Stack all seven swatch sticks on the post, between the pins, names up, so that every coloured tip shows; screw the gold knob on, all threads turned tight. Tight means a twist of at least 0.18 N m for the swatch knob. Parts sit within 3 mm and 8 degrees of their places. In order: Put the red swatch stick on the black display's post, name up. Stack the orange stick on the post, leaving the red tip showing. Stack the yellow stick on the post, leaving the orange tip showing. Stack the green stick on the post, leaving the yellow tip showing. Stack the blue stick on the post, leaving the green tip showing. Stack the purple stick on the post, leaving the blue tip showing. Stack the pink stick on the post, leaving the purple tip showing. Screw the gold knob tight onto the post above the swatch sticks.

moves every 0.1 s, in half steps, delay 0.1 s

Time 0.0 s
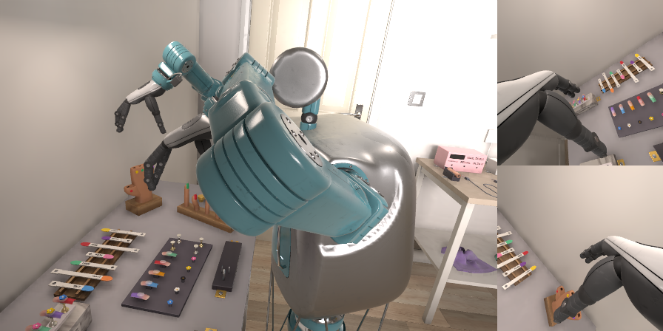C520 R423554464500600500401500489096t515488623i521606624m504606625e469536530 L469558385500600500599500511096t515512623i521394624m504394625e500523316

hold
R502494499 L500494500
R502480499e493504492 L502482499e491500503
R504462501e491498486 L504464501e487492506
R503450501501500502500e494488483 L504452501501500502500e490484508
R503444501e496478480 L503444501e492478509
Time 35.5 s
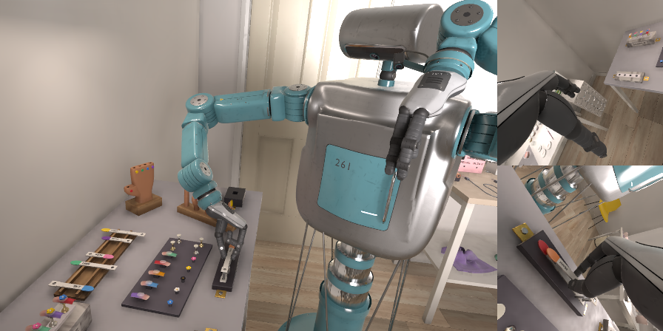C520 R491621418497594465600499491001t515535624i516557626m507545563e461545497 L559533365500600500563500578096t515512623i521394624m504394625e624512338

R500496500501498502500
R500490500
R502484499
R500480500
R500482500t501508498
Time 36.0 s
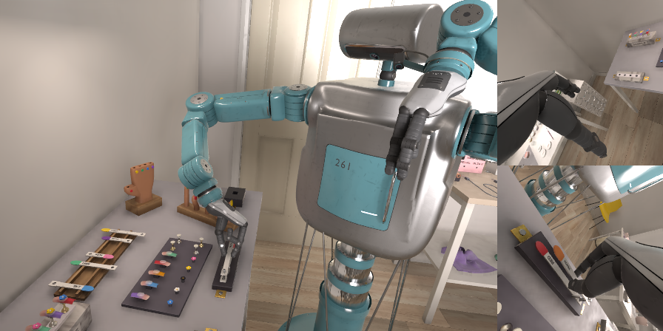C520 R491618418497594466600500492001t515535624i516557626m507545563e461544497 L559533365500600500563500578096t515512623i521394624m504394625e624512338

R500488500502498499500
R500494500
R499498498500500500500
hold
hold
R500502500500504500500
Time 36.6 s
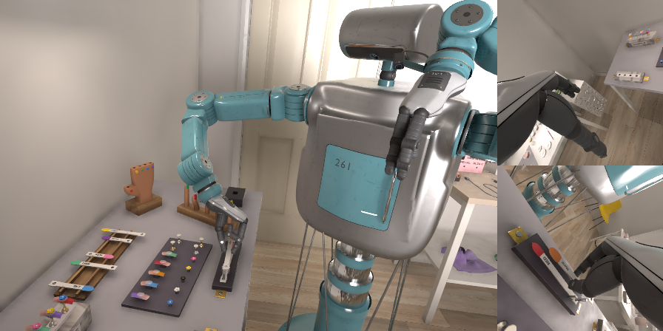C520 R491616418497594466600500492001t515535624i516557626m507545563e461543497 L559533365500600500563500578096t515512623i521394624m504394625e624512338

R500502500499506498500
R501502502499508498500
R501504502500508500500
R502508499
R500512500
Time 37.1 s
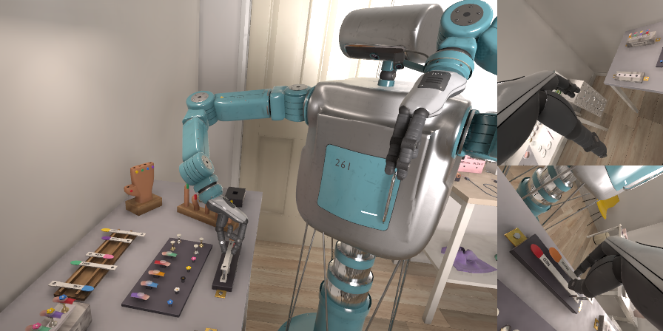C520 R491617418496594466599500487001t515535624i516557626m507545563e461543498 L559533365500600500563500578096t515512623i521394624m504394625e624512338

R500512500
R500512500
R500512500
R500512500t502508498
hold
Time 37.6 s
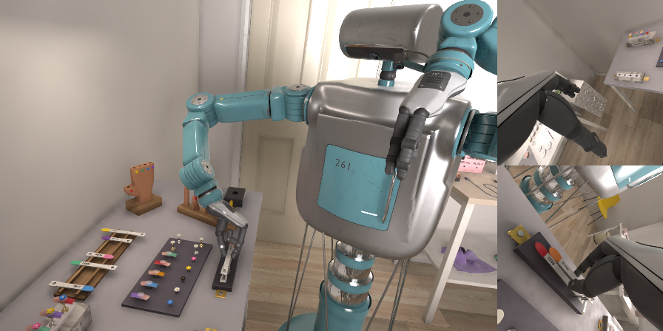C520 R491621418496594466599500487001t515535624i516557626m507545563e461545498 L559533365500600500563500578096t515512623i521394624m504394625e624512338

hold
hold
R500506500
R500512500
hold
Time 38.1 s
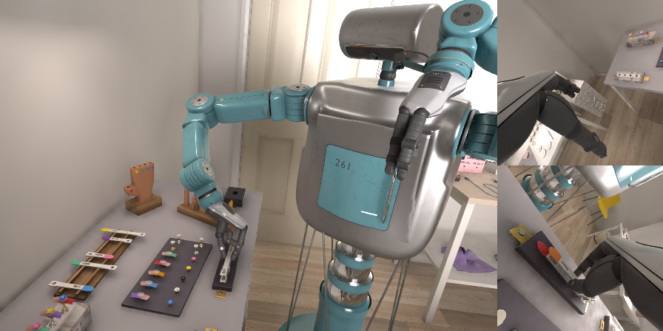C520 R491622418496594466599500487001t516535625i516557626m507545563e462546497 L559533365500600500563500578096t515512623i521394624m504394625e624512338

hold
hold
R499494498
R499486498
R500480500
R500476500
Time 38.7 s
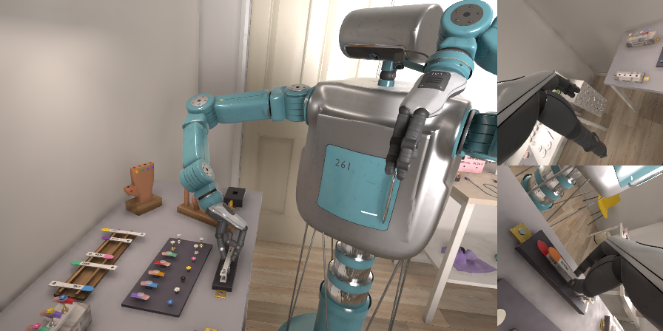C520 R491621417496594466599500487001t516535625i516557626m507545563e461545498 L559533365500600500563500578096t515512623i521394624m504394625e624512338

R500478500
R499482498
hold
hold
hold
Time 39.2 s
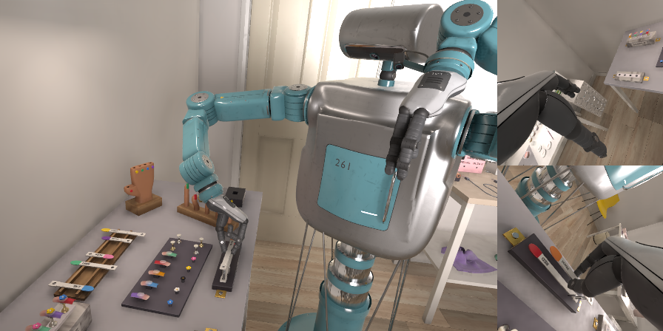C520 R491616417496594466599500487001t516535625i516557626m507545563e461544498 L559533365500600500563500578096t515512623i521394624m504394625e624512338

R501502502498498501500
hold
R499502503500496500500
R499504503500494500500
R500508500
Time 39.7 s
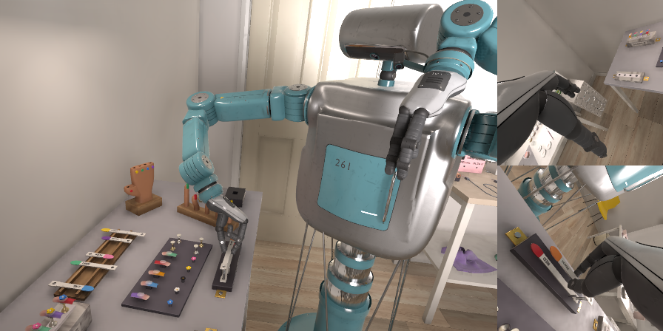C520 R491617418496594465599500490001t516535625i516557626m507545563e461544498 L559533365500600500563500578096t515512623i521394624m504394625e624512338

R500510500
R500512500
R500514500
R500514500e499500492
R500512500
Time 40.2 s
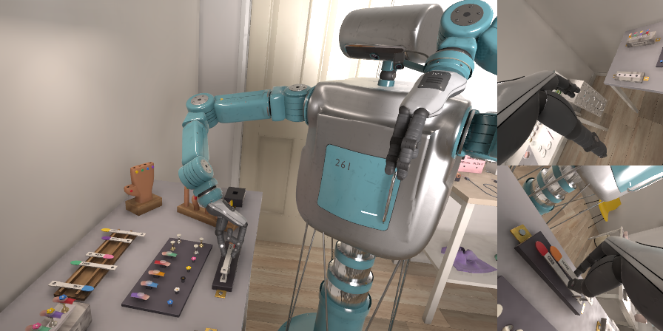C520 R491620418497594465600500490001t516535625i516557626m507545563e461545497 L559533365500600500563500578096t515512623i521394624m504394625e624512338

hold
hold
hold
R500504500
R500510500503500501500
hold
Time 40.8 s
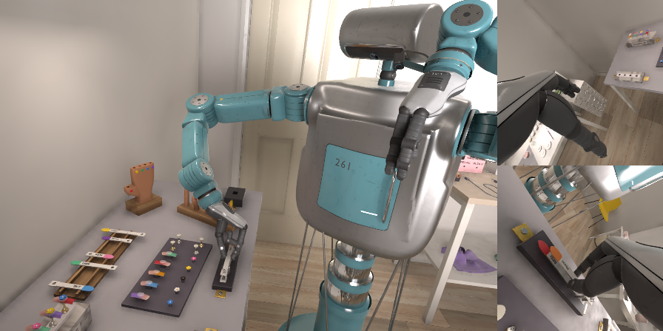C520 R491622418496594465600500490001t516535625i516557626m507545563e461545496 L559533365500600500563500578096t515512623i521394624m504394625e624512338

R500504500500500500500
R500500500
hold
R500500500
R500502500
R500506500
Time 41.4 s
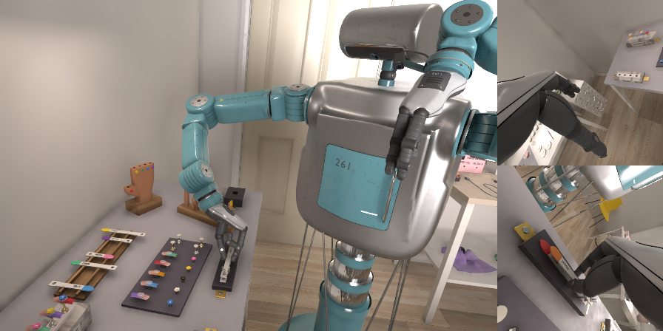C520 R491623418496594466600500490001t516535625i516557626m507545563e461546496 L559533365500600500563500578096t515512623i521394624m504394625e624512338

R500506500
R500506500t500506498i501495498
Rt500502499i500498499
Rt500499500i500501500
Rt500499500i500501500
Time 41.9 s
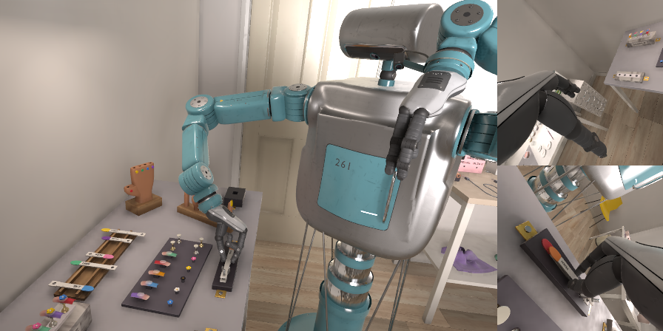C520 R491624418496594466600500490002t516534624i516558625m507545563e461546496 L559533365500600500563500578096t515512623i521394624m504394625e624512338

Rt500498500i500502500
Rt500498500i499503500
Rt500494500i499507500m500500502
Rt500495500i499507500
Rt500497500i500505500m500499507
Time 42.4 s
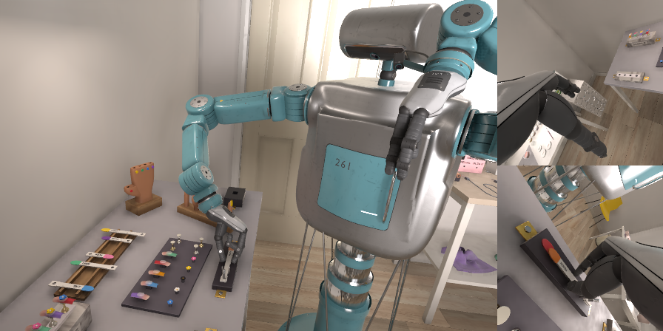C520 R491624418496594466600500490009t515530625i515563625m507545564e461546496 L559533365500600500563500578096t515512623i521394624m504394625e624512338

Ri500501500m500499504
Rm500499507
R500492500m500500505
R500482500m500500505
R496464501
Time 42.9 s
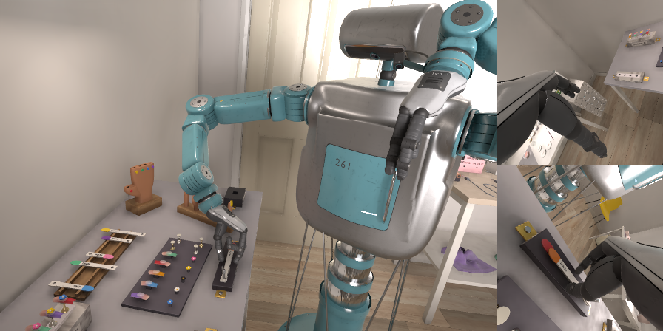C520 R491623418496594466600500490011t515528625i515565625m507544572e461546497 L559533365500600500563500578096t515512623i521394624m504394625e624512338

R491452503502504499500
R473452509504516499500
R456460513506528498500
R444474516508534497500
R439488518508536497500
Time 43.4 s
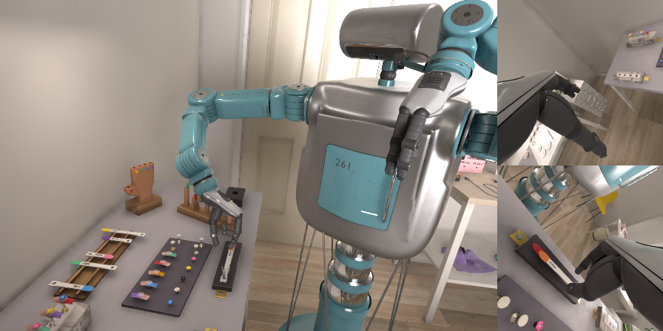C520 R484612420492595469597500476011t515528625i515565625m507544574e462540504 L559533365500600500563500578096t515512623i521394624m504394625e624512338

R439496518508536497500
R439500518507536496500
R439500518507536496500e505488521
R437500519507538496500e504486520
R437498519507538496500
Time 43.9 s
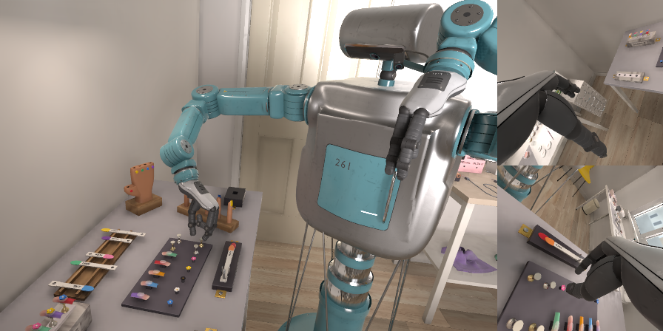C520 R468611425487597480584500446011t515528625i515565625m507544574e463538511 L559533365500600500563500578096t515512623i521394624m504394625e624512338

R439500520507536496500
R437500519507536496500
R437500519504536494500
R437500519504536494500
R437500519504536494500
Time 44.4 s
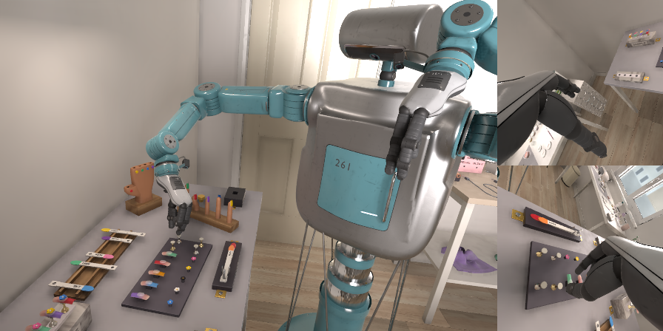C520 R451611430487599489561499421011t515528625i515565625m507544574e465537514 L559533365500600500563500578096t515512623i521394624m504394625e624512338

R439500518504538494500
R439500518504538494500
R437500519504536492500
R437500519504536492500
R437500519502536493500
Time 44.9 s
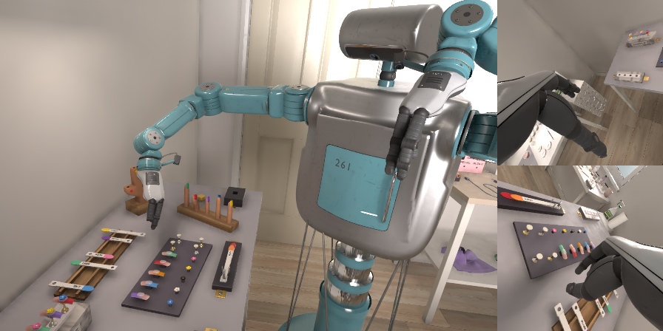C520 R434611436492600497531500405011t515528625i515565625m507544574e465538514 L559533365500600500563500578096t515512623i521394624m504394625e624512338

R437502519502536493500
R436504522502536493500
R437510521500536494500e495500485
R449520517500530494500
R460528511501524496500
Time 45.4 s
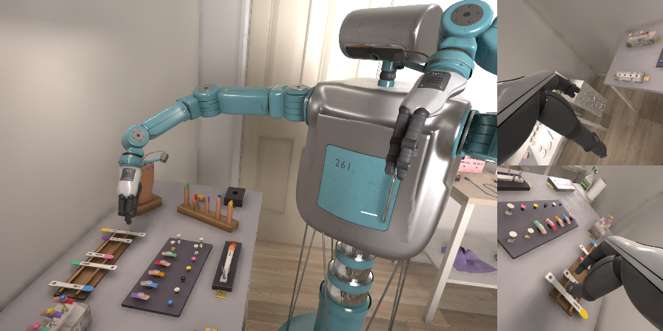C520 R418612441499600500498500400011t515528625i515565625m507544574e463538510 L559533365500600500563500578096t515512623i521394624m504394625e624511338

R475530508499514498500
R489522504500506500500
R498510501
hold
hold
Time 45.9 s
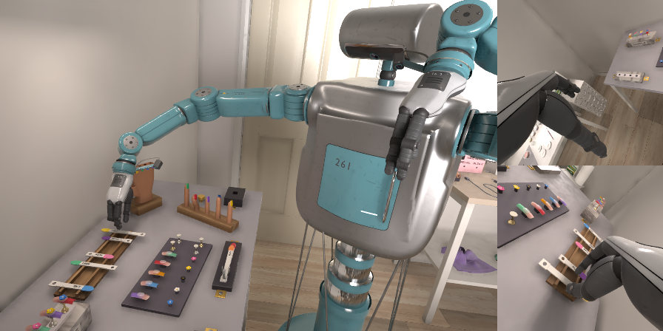C520 R413618442500600500489500401011t515528625i515565625m507544574e463541508 L559533365500600500563500578096t515512623i521394624m504394625e624512338

R500508500
R500516500
R502524499
R502528499
R500524500498500501500
